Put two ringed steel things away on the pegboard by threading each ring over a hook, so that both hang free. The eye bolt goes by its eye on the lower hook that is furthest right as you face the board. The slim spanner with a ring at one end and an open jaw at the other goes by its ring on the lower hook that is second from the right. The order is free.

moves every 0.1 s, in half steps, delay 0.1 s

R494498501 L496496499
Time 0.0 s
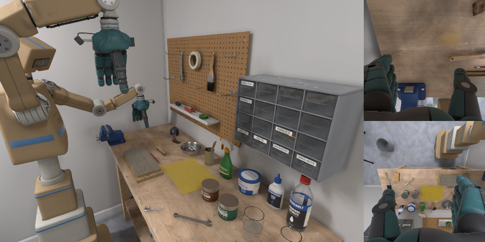C520 R442529441501600500450500587157t500404681i543593684m514593684r486593684l457593684e368488408 L419642638501600500550500413157t500597680i543407683m514407683r486407683l457407683e346602608

R494494501 L497492500
R494482501e506478515 L497482500e507476498
R494466501e505462512 L496468502e506460499
R493452499e504450514 L496454502e506448499
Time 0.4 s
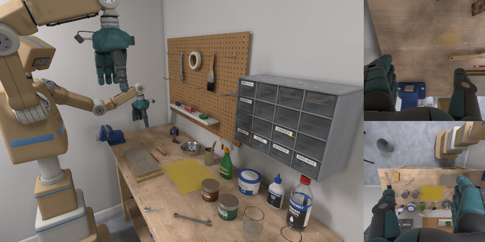C520 R442525441501600500450500587157t500404681i543593684m514593684r486593684l457593684e368485409 L419637638501600500550500413157t500597680i543407683m514407683r486407683l457407683e346599608

R493446499e505446519 L494444501e507444501
R494446501e505446519 L496446499e508446499
R494450501e506448518 L497450500e508446499
R494456501e506452515 L497456500e507448498
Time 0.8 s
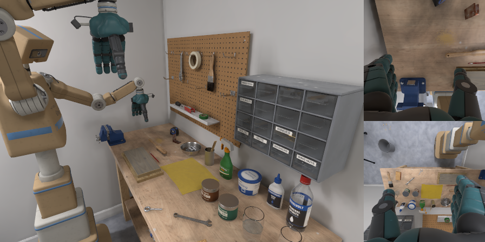C520 R442515441501600500450500587157t500404681i543593684m514593684r486593684l457593684e368475410 L419627638501600500550500413157t500597680i543407683m514407683r486407683l457407683e346589609

R494458501e507454514 L497456500e507450498
R494460501e507454514 L496458499e507452498
R494458501e507454514 L494458501e507452498
R494458501e507454514 L494458501e506452499
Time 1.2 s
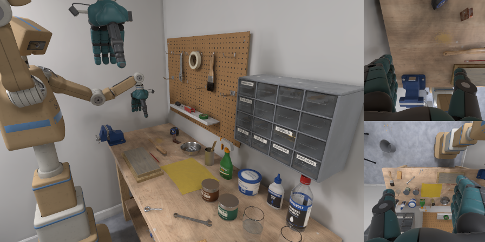C520 R442506441501600500450500587157t500404681i543593684m514593684r486593684l457593684e368466410 L419618638501600500550500413157t500597680i543407683m514407683r486407683l457407683e346580609

R494456501e507454514 L494458501e507450498
R494460501e507454511 L496460499e507450498
R494470501e509458505 L497470500e505454497
R494484501 L497484500
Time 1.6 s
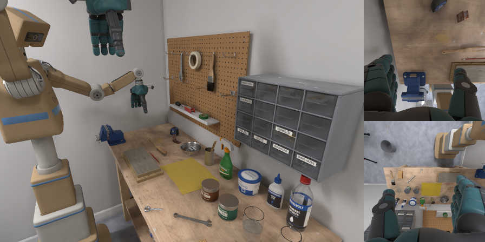C520 R442499441501600500450500587157t500404681i543593684m514593684r486593684l457593684e368458409 L419611638501600500550500413157t500597680i543407683m514407683r486407683l457407683e345571608

hold
hold
hold
hold
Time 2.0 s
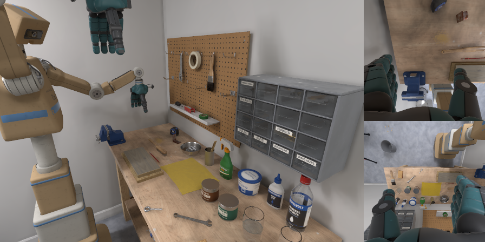C520 R442499441501600500450500587157t500404681i543593684m514593684r486593684l457593684e368457409 L419611638501600500550500413157t500597680i543407683m514407683r486407683l457407683e346571608

Rt500497497i500502498m500502498r500502498l500502498
Rt500494496i500501499m500501499r500501499l500501499
Rt500511504i500500499m500500499r500500499l500500499
Rt500522508i500497501m500497501r500497501l500497501
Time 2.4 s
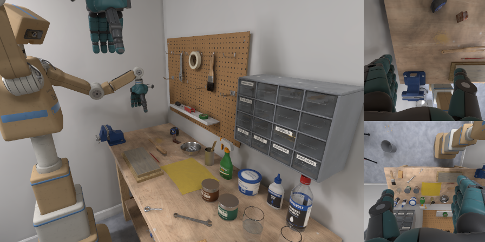C520 R442499441501600500450500587157t500402679i543594683m514594683r486594683l457594683e368457409 L419611638501600500550500413157t500597680i543407683m514407683r486407683l457407683e345571608

Rt500522508
Rt500520506i500496501m500496501r500496501l500496501
Rt500515503
Rt500512502
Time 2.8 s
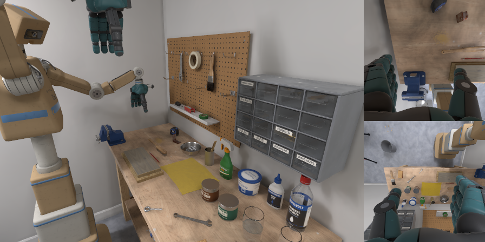C520 R442499441501600500450500587139t500425687i543590684m514590684r486590684l457590684e368457409 L419611638501600500550500413157t500597680i543407683m514407683r486407683l457407683e345571608

Rt500511501i500497500m500497500r500497500l500497500
Rt500510500i500497500m500497500r500497500l500497500
Rt500509500i500497500m500497500r500497500l500497500
Rt500509499i500496500m500496500r500496500l500496500
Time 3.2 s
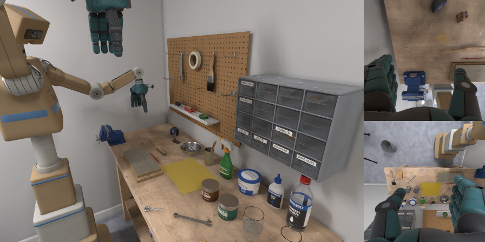C520 R442499441501600500450500587125t500436688i543586684m514586684r486586684l457586684e368457409 L419611638501600500550500413157t500597680i543407683m514407683r486407683l457407683e345571608

Rt500509499i500496500m500496500r500496500l500496500
Rt500509499i500495500m500495500r500495500l500495500
R493496499t500509499i500495501m500495501r500495501l500495501
R488494498t500509499i500495501m500495501r500495501l500495501
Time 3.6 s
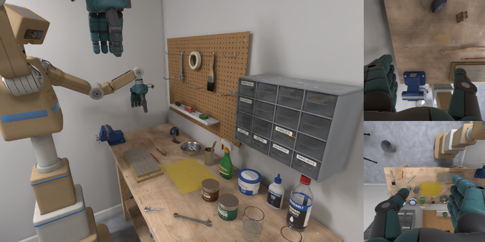C520 R442498441501600500450500587110t500445687i543581684m514581684r486581684l457581684e368457409 L419611638501600500550500413157t500597680i543407683m514407683r486407683l457407683e345571608

R487494500t500509498i500495500m500495500r500495500l500495500
Rt500508498i500496500m500496500r500496500l500496500
Rt500508498i500496500m500496500r500496500l500496500
Rt500508497i500496500m500496500r500496500l500496500
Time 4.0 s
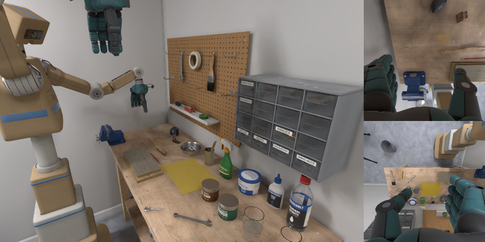C520 R441498441501600500450500587096t500454685i543576685m514576685r486576685l457576685e367457408 L419611638501600500550500413157t500597680i543407683m514407683r486407683l457407683e345571608

Rt500508497i500496500m500496500r500496500l500496500
R496498499t500507497i500496500m500496500r500496500l500496500
R498502496500498500500t500507497i500496500m500496500r500496500l500496500
R500508490500496500500i500496500m500496500r500496500l500496500
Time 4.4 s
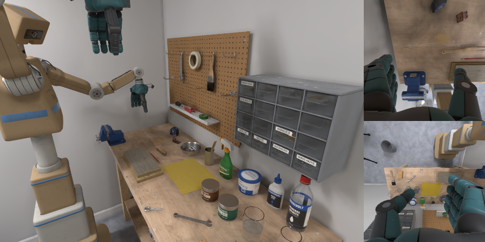C520 R442499440501600500450500586082t500463682i543571684m514571684r486571684l457571684e368457408 L419611638501600500550500413157t500597680i543407683m514407683r486407683l457407683e346571608

R504516485500492500500i500496499m500496499r500496499l500496499
R509522479500490500500i500496499m500496499r500496499l500496499
R513530475500488500500i500496499m500496499r500496499l500496499
R517538470500484500500
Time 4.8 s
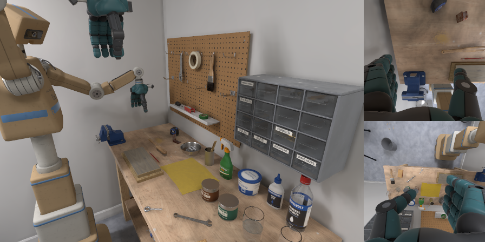C520 R445504436500600500444500583076t500465681i543566684m514566684r486566684l457566684e371462404 L419611638501600500550500413157t500597680i543407683m514407683r486407683l457407683e346571608

R521546465499480502500
R521552463500478503500
R523562462502476501500
R525570461500474500500
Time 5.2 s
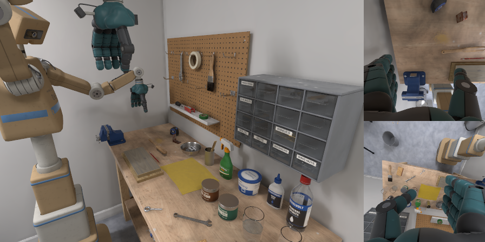C520 R451516428498600501431498572074t500465681i543565683m514565683r486565683l457565683e377472396 L419611638501600500550500413157t500597680i543407683m514407683r486407683l457407683e345571608

R526580459500472500500
R525588461500470500500
R522594464500466500500
R520602470500464500500
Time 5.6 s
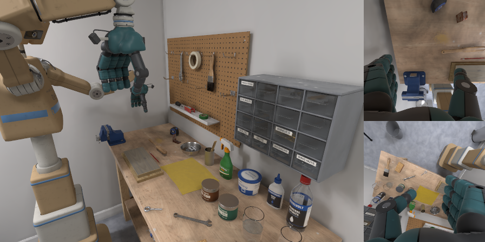C520 R459535420497600501416497554074t500465681i543565683m514565683r486565683l457565683e385488389 L419611638501600500550500413157t500597680i543407683m514407683r486407683l457407683e345571608

R517610473500464500500e525568482
R512616476500462500500e522582479
R507618482501460498500
R506622489501460498500
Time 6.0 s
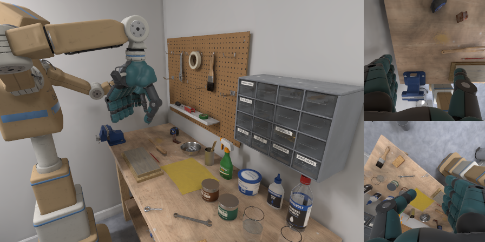C520 R466564416495600502403495525074t500465681i543565683m514565683r486565683l457565683e390503385 L419611638501600500550500413157t500597680i543407683m514407683r486407683l457407683e345571608

R504624498503458497500
R502624510503458497500
R501622514503464497500
R506620518502474494500
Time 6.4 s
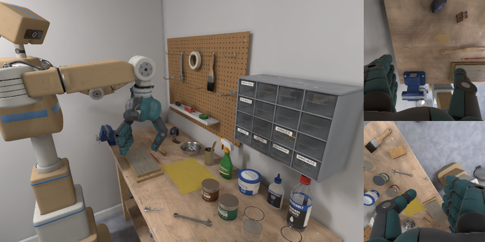C520 R468588417495600502400495499074t500465681i543565683m514565683r486565683l457565683e393527383 L419611638501600500550500413157t500597680i543407683m514407683r486407683l457407683e345571608

R510618516501486493500
R509614518501496493500
R505612522501498493500
R502606525498498493500
